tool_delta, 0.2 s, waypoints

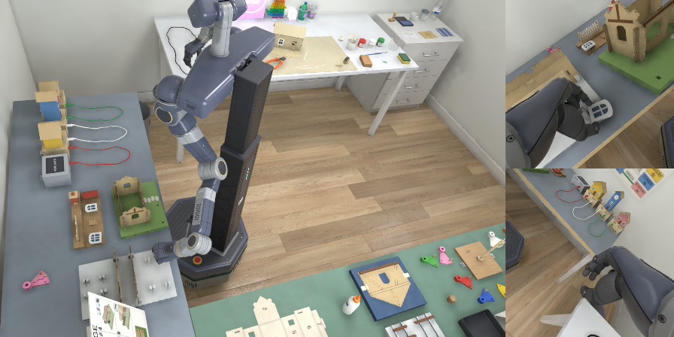R -123 1209 1776, -4 100 -5, -80 -6 -60, 17, tips 15 31 124, 24 63 126, 6 63 125, -10 40 66, -21 40 59. L -121 1385 741, -9 97 24, 99 7 10, 20, tips 14 -23 124, 15 -71 125, 6 -44 67, -10 -41 60, -21 -40 54. Base. Camera 2147, 13 74 66, 99 -17 0

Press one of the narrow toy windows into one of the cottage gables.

R500500500500500500501t500500500i500500500m500500500r500500500l499500500 L499500503500500500485t501495499i500505499m500500501r500500500l500500500 B500500500
